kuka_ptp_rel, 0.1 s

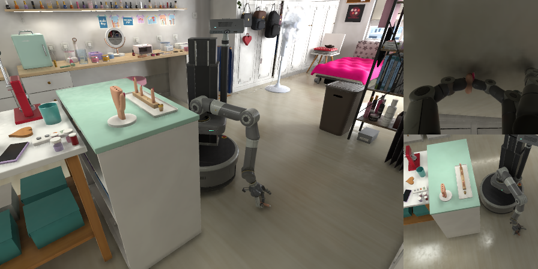R joints -63 83 -6 96 146 34 96, 326 489 21, 10 46 -88, -96 27 3, 8, tips 0 -20 158, 30 117 163, 0 12 160, -30 110 169. Torso joints 265. Camera 1549 259 1238, -87 -15 -48, -16 99 -2

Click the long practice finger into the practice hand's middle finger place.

PTP_REL {A1 0.01, A2 -2.29, A3 -0.04, A4 2.07, A5 -0.35, A6 -0.22, A7 0.24}
GRIP(0.0)
SET_thumb({thumb_x 0.0, thumb_y -2.0, thumb_z 1.0})
SET_index({index_x 0.0, index_y -2.1, index_z 1.7})
SET_middle({middle_x 0.0, middle_y 3.0, middle_z 2.0})
SET_ring({ring_x 0.0, ring_y -2.3, ring_z 1.6})
SET_torso({t1 -4.7})
